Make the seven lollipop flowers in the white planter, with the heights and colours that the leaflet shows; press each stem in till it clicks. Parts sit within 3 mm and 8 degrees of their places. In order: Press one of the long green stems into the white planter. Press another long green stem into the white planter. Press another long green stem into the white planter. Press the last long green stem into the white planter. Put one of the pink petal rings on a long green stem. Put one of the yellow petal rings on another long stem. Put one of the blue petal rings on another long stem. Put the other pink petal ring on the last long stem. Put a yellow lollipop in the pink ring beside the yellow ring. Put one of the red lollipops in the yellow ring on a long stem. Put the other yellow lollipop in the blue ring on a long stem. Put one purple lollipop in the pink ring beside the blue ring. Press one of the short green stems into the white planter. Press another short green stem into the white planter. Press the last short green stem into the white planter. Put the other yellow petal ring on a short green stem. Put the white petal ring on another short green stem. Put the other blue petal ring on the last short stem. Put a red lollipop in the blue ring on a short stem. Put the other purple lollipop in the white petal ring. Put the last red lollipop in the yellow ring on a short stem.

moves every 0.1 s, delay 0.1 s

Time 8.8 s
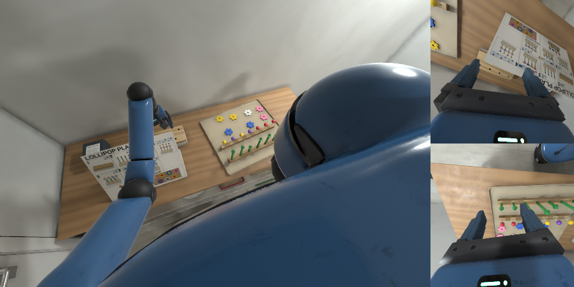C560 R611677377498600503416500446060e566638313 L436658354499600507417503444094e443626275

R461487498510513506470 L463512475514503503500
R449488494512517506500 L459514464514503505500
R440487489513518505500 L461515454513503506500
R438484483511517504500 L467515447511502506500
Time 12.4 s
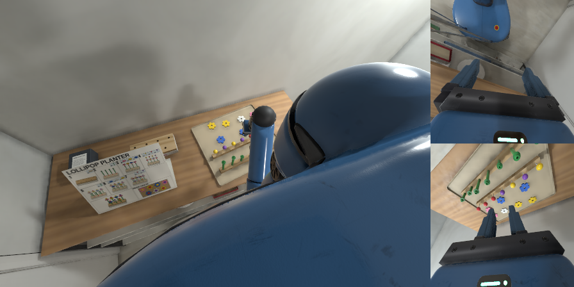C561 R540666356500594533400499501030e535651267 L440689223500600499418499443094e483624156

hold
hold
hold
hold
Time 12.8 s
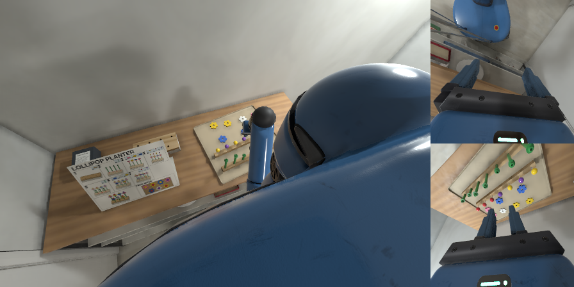C560 R541664357501594534400500501030e537652270 L441690224500600500418500443094e486624159

hold
hold
hold
R498499497 L498501497 B500500500
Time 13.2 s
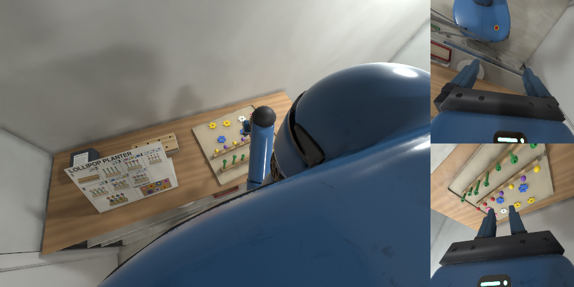C561 R540665357500594533400500501030e537652269 L440690224500600500418500443094e485624158

R501505501e500505500 L501504500e500505500
R503513503e500512501 L503511503e499512499
R502519503e500518500 L502517503e499519500
R500523501e500520498 L500523501e500521500
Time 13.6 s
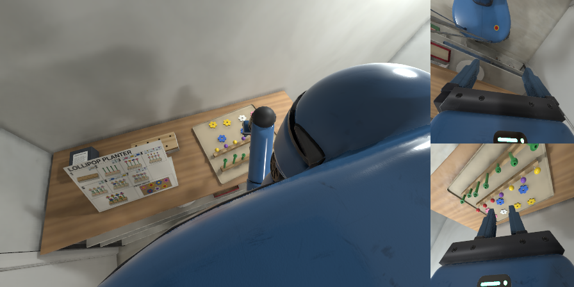C560 R540665357500594534400500501030e536652269 L440690224500600500418500443094e485624158

R498525498e500520496 L498526499e500521501
R498522498e500520497 L498524498e500520500
R499520499e500520499 L500520499e500520500
R501520500e500520500 L501519500e500520500
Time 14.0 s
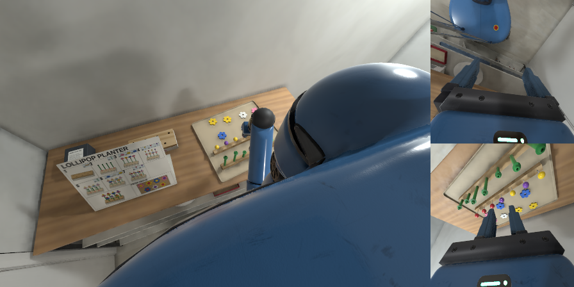C560 R541666358501594534400500501030e537652269 L441692224500600500418500443094e486624159

R501520501e500520500 L501519501e500520500
R501519501e500520501 L501519501e500520500
R500519500e500520501 L500519500e500520500
R499519499e500520501 L499519499e500520500
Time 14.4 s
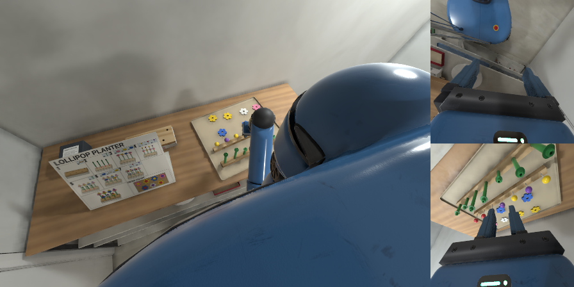C560 R540667357500594534400500501030e537652268 L441692224500600500418500443094e485624158

R499519499e500520500 L499520499e500520500
R500518500e500520501 L500519500e500520500
R501515500e500520504 L500514500e500519500
R501508500e500514504 L500507500e501513499
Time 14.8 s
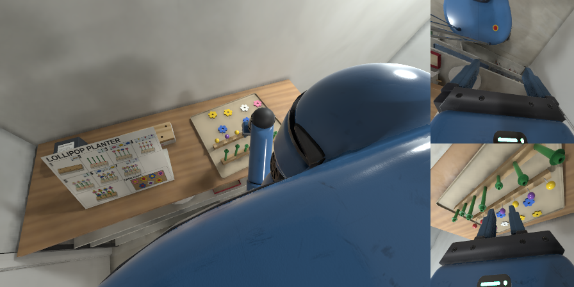C560 R540666357501594534400500501030e537652269 L441691224500600500418500443094e486624159

hold
L500500500
hold
hold
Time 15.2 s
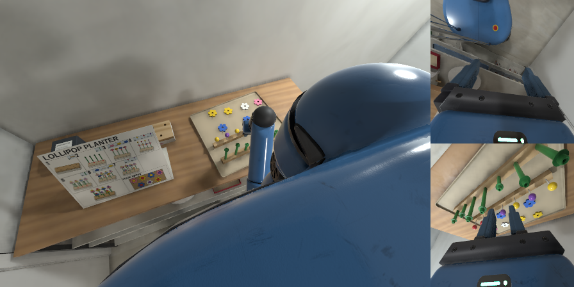C560 R541665357500594534400500501030e537652270 L441690224500600500418500443094e486624159

R499499500
R497493500501501500500
R493487499502503500500
R483485496504508500500
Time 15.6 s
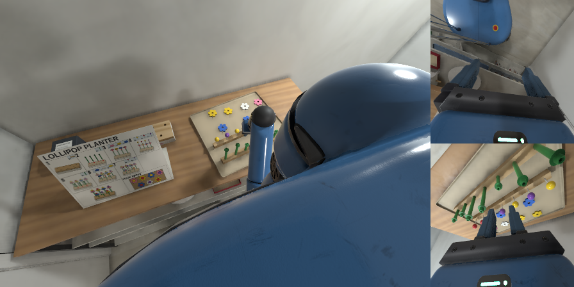C560 R539662357501594535400500503030e537652270 L441690224500600500418500443094e486624159

R472485493506513499500
R464491488507517499500
R460497484508519499500
R463502479508517498500
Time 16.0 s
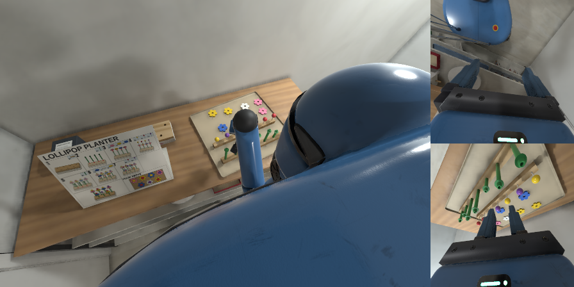C560 R524658352513589543404500527030e540651266 L441690224500600500418500443094e486624159

R470505475508514498500
R480510479506509498500
R490514487504505499500
R497513494
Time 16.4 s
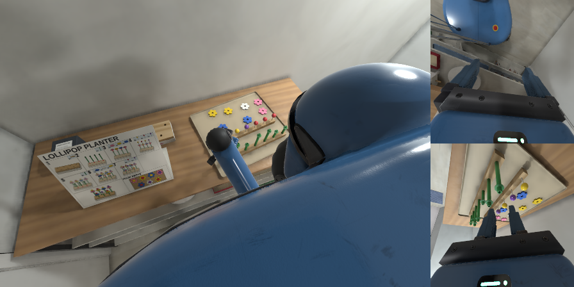C560 R515661344523584549409500542030e548650262 L441690224500600500418500443094e486624159

R499509498
R499505499
R499502500
hold
